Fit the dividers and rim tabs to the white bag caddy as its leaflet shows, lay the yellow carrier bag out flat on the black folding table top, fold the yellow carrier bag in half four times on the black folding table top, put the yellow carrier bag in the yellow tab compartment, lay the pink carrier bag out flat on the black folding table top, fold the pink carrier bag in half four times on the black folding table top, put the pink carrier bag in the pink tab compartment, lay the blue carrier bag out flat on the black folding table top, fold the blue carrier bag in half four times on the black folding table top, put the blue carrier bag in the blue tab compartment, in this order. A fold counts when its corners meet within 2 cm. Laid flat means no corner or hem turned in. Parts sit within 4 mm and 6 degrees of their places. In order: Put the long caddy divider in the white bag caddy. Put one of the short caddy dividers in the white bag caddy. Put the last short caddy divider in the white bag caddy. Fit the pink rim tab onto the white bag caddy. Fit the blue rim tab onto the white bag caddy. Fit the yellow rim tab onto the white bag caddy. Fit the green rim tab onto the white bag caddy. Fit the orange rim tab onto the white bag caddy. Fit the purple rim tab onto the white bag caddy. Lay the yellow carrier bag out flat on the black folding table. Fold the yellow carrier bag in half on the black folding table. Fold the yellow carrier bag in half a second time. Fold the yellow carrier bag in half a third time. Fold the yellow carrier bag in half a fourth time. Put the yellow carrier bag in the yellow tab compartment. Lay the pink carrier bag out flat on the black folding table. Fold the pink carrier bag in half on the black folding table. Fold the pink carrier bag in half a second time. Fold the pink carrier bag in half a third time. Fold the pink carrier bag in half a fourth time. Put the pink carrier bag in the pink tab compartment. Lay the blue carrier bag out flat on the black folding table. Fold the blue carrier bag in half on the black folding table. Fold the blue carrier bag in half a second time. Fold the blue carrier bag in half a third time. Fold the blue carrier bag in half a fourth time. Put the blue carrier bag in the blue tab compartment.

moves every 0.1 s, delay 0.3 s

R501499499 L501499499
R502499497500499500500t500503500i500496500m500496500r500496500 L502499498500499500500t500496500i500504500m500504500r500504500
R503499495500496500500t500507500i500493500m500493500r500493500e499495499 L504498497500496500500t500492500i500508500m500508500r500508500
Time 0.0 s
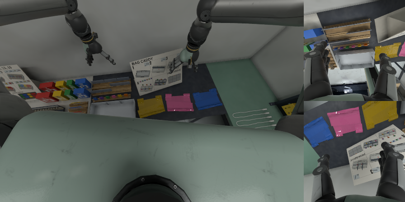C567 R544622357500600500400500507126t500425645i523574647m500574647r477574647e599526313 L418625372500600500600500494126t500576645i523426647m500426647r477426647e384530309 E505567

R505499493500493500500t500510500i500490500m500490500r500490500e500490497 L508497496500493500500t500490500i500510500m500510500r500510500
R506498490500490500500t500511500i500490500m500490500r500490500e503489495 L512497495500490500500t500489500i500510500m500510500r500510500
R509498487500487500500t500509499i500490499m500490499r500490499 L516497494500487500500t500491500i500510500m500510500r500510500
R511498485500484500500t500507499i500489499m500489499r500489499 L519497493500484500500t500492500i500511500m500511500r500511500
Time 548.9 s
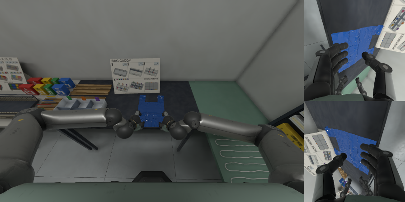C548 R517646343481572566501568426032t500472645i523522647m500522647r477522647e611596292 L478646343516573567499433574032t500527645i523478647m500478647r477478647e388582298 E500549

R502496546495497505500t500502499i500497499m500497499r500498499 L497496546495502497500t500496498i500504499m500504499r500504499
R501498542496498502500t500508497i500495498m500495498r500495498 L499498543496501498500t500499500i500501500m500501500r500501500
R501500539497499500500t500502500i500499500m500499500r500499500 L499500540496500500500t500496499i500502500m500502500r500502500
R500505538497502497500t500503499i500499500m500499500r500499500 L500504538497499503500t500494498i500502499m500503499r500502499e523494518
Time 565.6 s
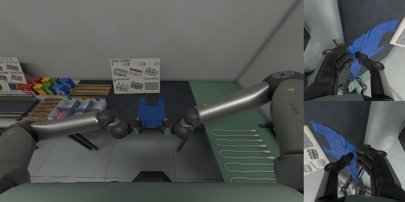C548 R517650332472582550509554416000t500490645i523512647m500508646r477510647e601551314 L479650332527582551508446584000t500509644i523489647m500492646r477490647e382589287 E500549

R500485499493500499500 L500484500493500501500e509477518
R499484500494501498500 L501484500494498502500e510476520
R499485501495503497500 L501485500494497503500e513478520
R499486502495504497500 L501486501495497503500e512480517
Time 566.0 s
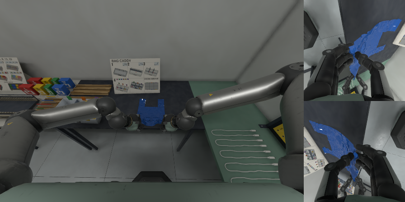C548 R517643332472587540511544411000t500490645i523511647m500508646r477510647e603544313 L479643332527587540509456589000t500509644i523489647m500492646r477490647e385582295 E500549

R500486502495504497500 L501486502495497503500e512480515
R500486502495504497500 L501486502495496503500e511480514
R499488502495503498500 L501487502495496503500e510482512
R500492501 Le506489507
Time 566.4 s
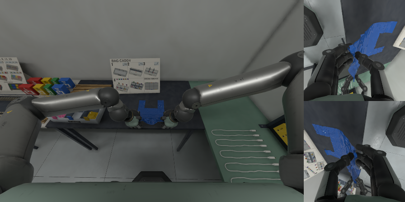C548 R517637333477591534509536407000t500490645i523511647m500508646r477510647e599536314 L479637332523591534507463593000t500509644i523489647m500492646r477490647e390572303 E500549

L501497499
hold
hold
hold
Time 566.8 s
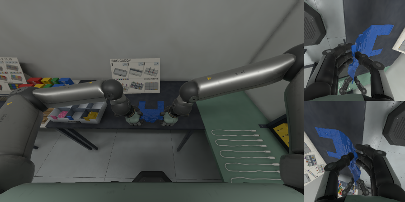C548 R517633333480594529506531405000t500490645i523511647m500508646r477510647e596531314 L479634333519594530504469595000t500509644i523489647m500492646r477490647e394565308 E500549

hold
hold
hold
hold
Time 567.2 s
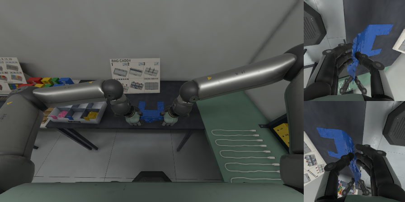C548 R517633334480593529506531405000t500490645i523511647m500508646r477510647e597531314 L479633333519594530504469595000t500509644i523489647m500492646r477490647e394564308 E500549

hold
hold
hold
hold
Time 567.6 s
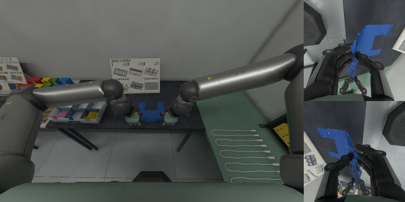C548 R517633334480593529506531405000t500490645i523511647m500508646r477510647e597531314 L479633333519594530504469595000t500509644i523489647m500492646r477490647e394565308 E500549

hold
hold
hold
hold
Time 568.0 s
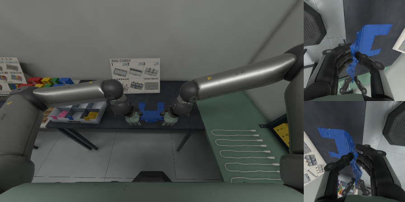C548 R517633334480593529506531405000t500490645i523511647m500508646r477510647e597531314 L479633333519594530504469595000t500509644i523489647m500492646r477490647e394565308 E500549

hold
hold
hold
hold
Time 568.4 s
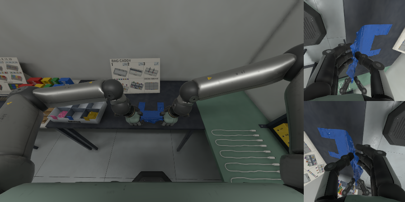C548 R517633334480593529506531405000t500490645i523511647m500508646r477510647e597531314 L479633333519594530504469595000t500509644i523489647m500492646r477490647e394565308 E500549

hold
hold
hold
hold
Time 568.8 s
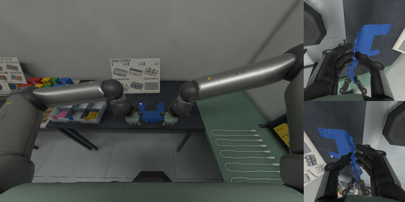C548 R517633334480593529506531405000t500490645i523511647m500508646r477510647e597531314 L479633333519594530504469595000t500509644i523489647m500492646r477490647e394565308 E500549

hold
hold
hold
hold
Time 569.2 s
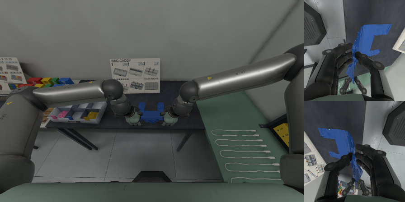C548 R517633334480593529506531405000t500490645i523511647m500508646r477510647e597531314 L479633333519594530504469595000t500509644i523489647m500492646r477490647e394565308 E500549

hold
hold
hold
hold
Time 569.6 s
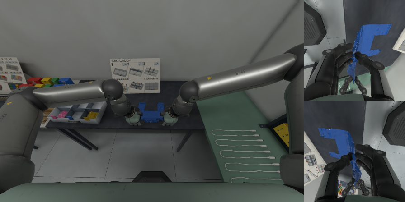C548 R517633334480593529506531405000t500491645i523511647m500508646r477510647e597531314 L479633333519594530504469595000t500509644i523489647m500492646r477490647e394565308 E500549

hold
hold
hold
hold
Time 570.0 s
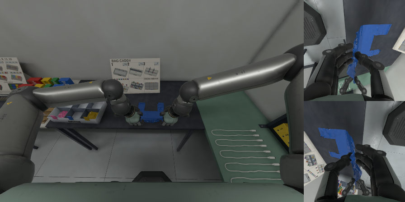C548 R517633334480593529506531405000t500491644i523511647m500508646r477510647e597531314 L479633333519594530504469595000t500509644i523489647m500492646r477490647e394565308 E500549

hold
hold
hold
hold
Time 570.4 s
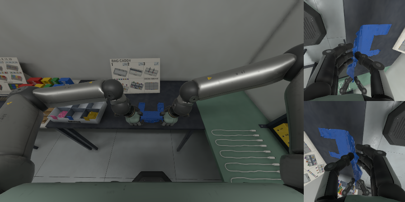C548 R517633334480593529506531405000t500491644i523511647m500508646r477510647e597531314 L479633333519594530504469595000t500509644i523489647m500492646r477490647e394565308 E500549

hold
hold
R499494506497501499500 L500494506497499500500e503488503
R499489513495503498500 L500489513495498501500e505479506
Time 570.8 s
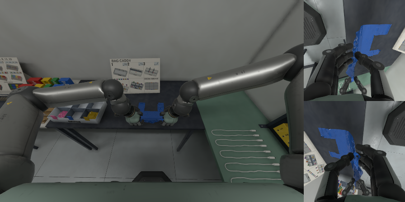C548 R517633334480593529506531405000t500491644i523511647m500508646r477510647e597531314 L479633333519594530504469595000t500509644i523489647m500492646r477490647e394565308 E500549

R500488516494503498500 L500489517494497502500e506477507
R500491517494502499500 L500491517494497502500e508475507
R499493518495502499500 L500492517494498502500e510477507
R499495518494503498500e495500503 L501494517494498501500e510480506
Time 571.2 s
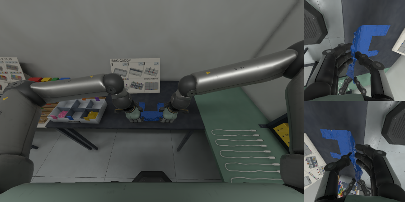C548 R517630337483595525504526404000t500491644i523511647m500508646r477510647e595529314 L479631337517595526502474596000t500509644i523489647m500492646r477490647e395560309 E500549

R500496519493502499500e489501505 L500497518493498501500e511482506
R500499519492501499500 L500499519492499500500e514483506
R500500520492500500500 L500499520491500500500e514484506
R500501520491500500500 L500500521491500500500e519486507
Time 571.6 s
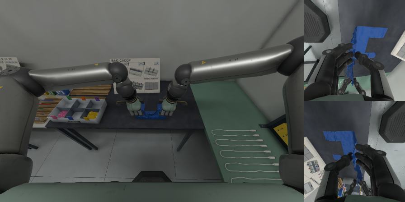C548 R516627344485597518501518402000t500491644i523511647m500508646r477510647e592527315 L479628344514597518500482598000t500509644i523489647m500492646r477490647e399549312 E500549

R501501520491500500500 L500501520492500500500e520489507
R500501520492500500500 L500500519493500500500e522487507
R500506518493500500500 L500505518493500500500e525492508
R500508518494500500500 L500508519493500500500e527495508
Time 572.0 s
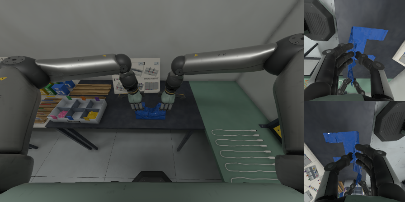C548 R516628354486599503501503400000t500491644i523511647m500508646r477510647e587528317 L479628354514599503499497600000t500509644i523489647m500492646r477490647e405542315 E500549

R500511517494500500500 L500512518493500500500e528501508
R500513517494500500500 L499513517494500500500
R500513516495500500500 L500513515495500500500
R500514514496500500500 L500514513496500500500
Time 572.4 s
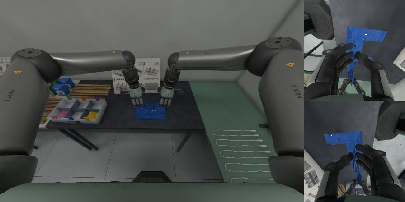C548 R516631363486599492501492400000t500491644i523511647m500508646r477510647e579531320 L478631362514599492499508600000t500509644i523489647m500492646r477490647e415538318 E500549

R500514513497500500500 L500515512496500500500
R500515512497500500500 L499515512497500500500
R500515512498500500500 L500515512498500500500
R499516512499500500500 L500516512
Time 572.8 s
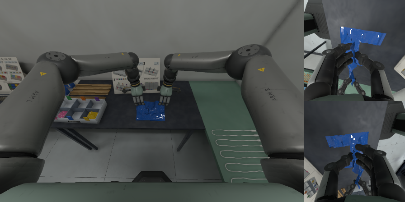C548 R516637370486598484501484401000t500491644i523511647m500508646r477510647e569537323 L478637369514598484499516599000t500509644i523489647m500492646r477490647e426542321 E500549

R499516512 L500517512
R500517512 L499517512
R500517511 L500517510
R500516510502500500500 L500517509501499501500
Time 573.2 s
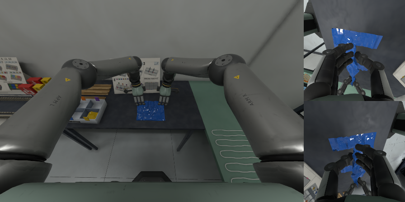C548 R515643375486597481501481402000t500491644i523511647m500508646r477510647e558544324 L478644374515597481499520598000t500509644i523489647m500492646r477490647e438548322 E500549

R500515509 L499516508502499501500
R500515508502500500500 L499515507503500500500
R499515506503500499500 L499515507
R500514505 L499513506502500500500
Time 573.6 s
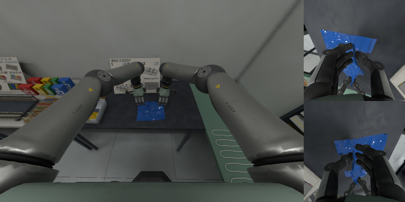C548 R515652381486597482501482402000t500491644i523511647m500508646r477510647e549553324 L478653381514597481499519598000t500509644i523489647m500492646r477490647e451557321 E500549

R501508503 L500507502
hold
L500499497501500500500
hold
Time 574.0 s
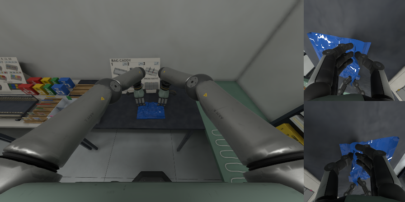C548 R515659385487598484501484401000t500491644i523511647m500508646r477510647e542561322 L478659385514598484499516599000t500509644i523489647m500492646r477490647e457564320 E500549

hold
hold
hold
R501498496 L499498496
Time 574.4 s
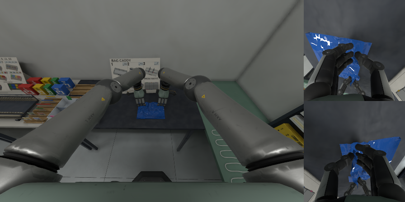C548 R515659385487598484501484401000t500491644i523511647m500508646r477510647e541562322 L478659385514598484499516599000t500509644i523489647m500492646r477490647e457565320 E500549

R501498495 L499498495
R501498496
hold
hold
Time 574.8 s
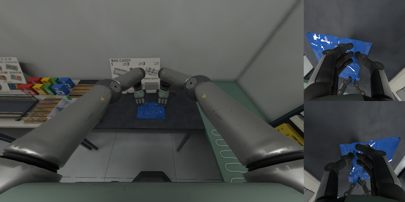C548 R515659385487598484501484401000t500491644i523511647m500508646r477510647e541562322 L478659385514598484499516599000t500509644i523489647m500492646r477490647e457565320 E500549

hold
hold
hold
hold
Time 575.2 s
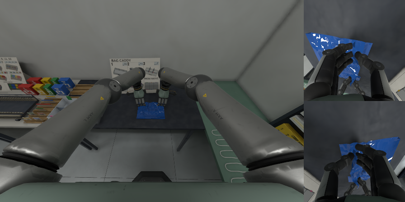C548 R515659385487598484501484401000t500491644i523511647m500508646r477510647e542561322 L478659385514598484499516599000t500509644i523489647m500492646r477490647e457565320 E500549

hold
hold
hold
hold
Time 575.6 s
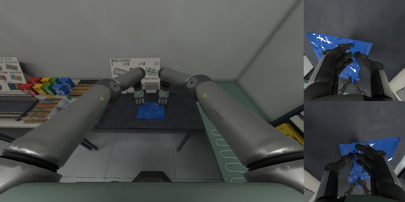C548 R515659385487598484501484401000t500491644i523511647m500508646r477510647e542561322 L478659385514598484499516599000t500509644i523489647m500492646r477490647e457565320 E500549

hold
hold
hold
hold
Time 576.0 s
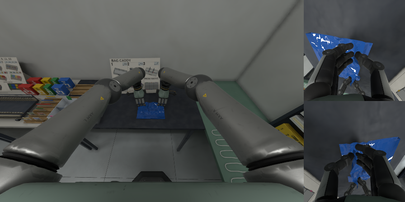C548 R515659385487598484501484401000t500491644i523511647m500508646r477510647e542561322 L478659384514598484499516599000t500509644i523489647m500492646r477490647e457565320 E500549

hold
hold
hold
hold
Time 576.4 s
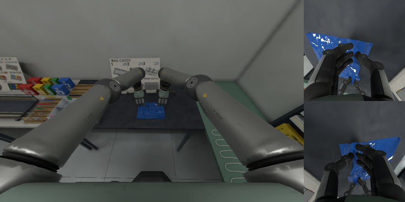C548 R515659385487598484501484401000t500491644i523511647m500508646r477510647e542561322 L478659384514598484499516599000t500509644i523489647m500492646r477490647e457565320 E500549

hold
hold
hold
hold
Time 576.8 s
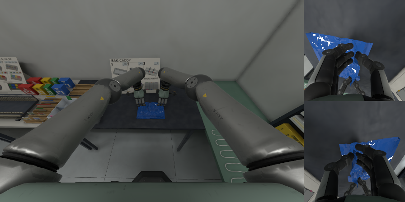C548 R515659385487598484501484401000t500491644i523511647m500508646r477510647e542561322 L478659384514598484499516599000t500509644i523489647m500492646r477490647e457565320 E500549

hold
hold
hold
hold
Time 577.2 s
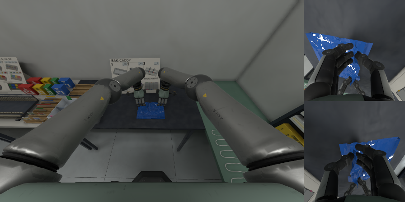C548 R515659385487598484501484401000t500491644i523511647m500508646r477510647e542561322 L478659385514598484499516599000t500509644i523489647m500492646r477490647e457565320 E500549

hold
hold
hold
hold
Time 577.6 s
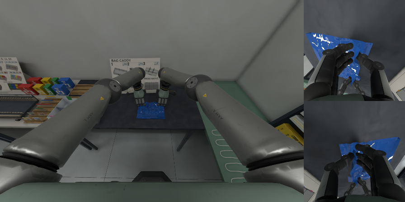C548 R515659385487598484501484401000t500491644i523511647m500508646r477510647e542561322 L478659385514598484499516599000t500509644i523489647m500492646r477490647e457565320 E500549

hold
hold
hold
hold
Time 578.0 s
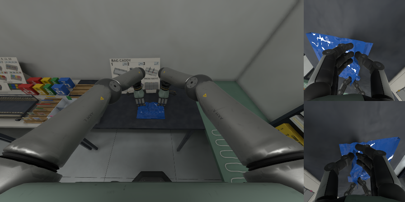C548 R515659385487598484501484401000t500491644i523511647m500508646r477510647e542561322 L478659384514598484499516599000t500509644i523489647m500492646r477490647e457565320 E500549

hold
hold
hold
hold
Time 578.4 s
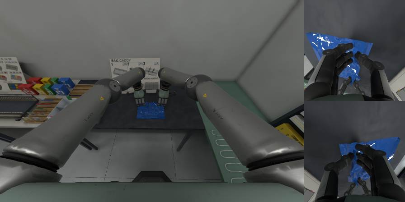C548 R515659385487598484501484401000t500491644i523511647m500508646r477510647e542561322 L478659385514598484499516599000t500509644i523489647m500492646r477490647e457565320 E500549

hold
hold
hold
hold
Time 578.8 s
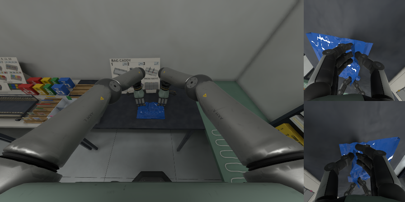C548 R515659385487598484501484401000t500491644i523511647m500508646r477510647e542561322 L478659385514598484499516599000t500509644i523489647m500492646r477490647e457565320 E500549

R501499498 L499498498
R501499499501500500500 L499498500
R501499499 L500499500501500500500
R501498499 L500499500
